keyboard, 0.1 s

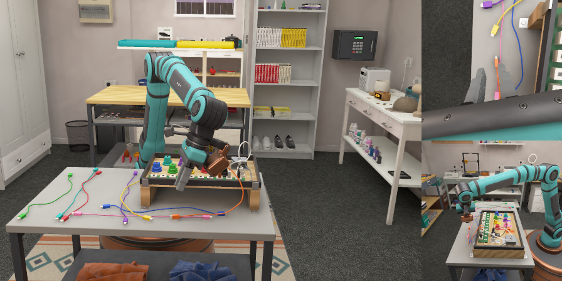R -79 458 1069, -36 93 -9, -24 0 97, 22. Camera 568, 1 29 96, 100 -2 0

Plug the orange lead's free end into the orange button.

> f3 e1 j1
